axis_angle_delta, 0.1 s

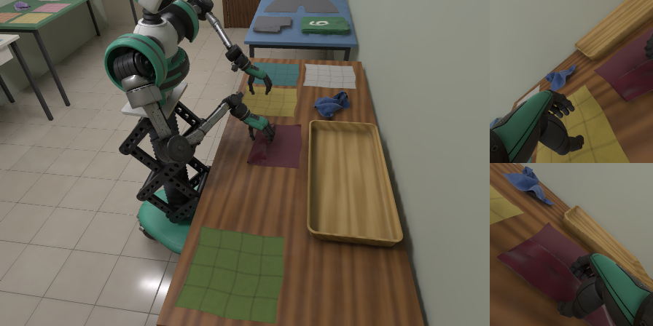R 420 6 801, 11 0 -99, 99 1 11, 58, tips 15 9 124, 21 84 126, 4 82 125, -13 82 122, -27 84 109. L 377 269 877, 9 0 -100, -100 -2 -9, 50, tips 15 -14 124, 21 -79 125, 4 -79 125, -12 -80 122, -28 -82 109. Base. Camera 566 -1150 1680, -14 74 -66, 99 16 -3

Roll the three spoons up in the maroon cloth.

right position: 0.0 0.0 0.1; rotation: 0.14 -0.99 0.00 1.1; gripper: 5.2; thumb: 0.0 0.4 0.0; index: 0.0 -0.4 0.0; middle: 0.0 -0.3 0.0; ring: 0.0 -0.2 0.0; little: 0.0 -0.2 0.0
left position: 0.0 0.0 0.0; gripper: 5.0; thumb: 0.0 0.0 0.0; index: 0.0 0.0 0.0; middle: 0.0 0.0 0.0; ring: 0.0 0.0 0.0; little: 0.0 0.0 0.0
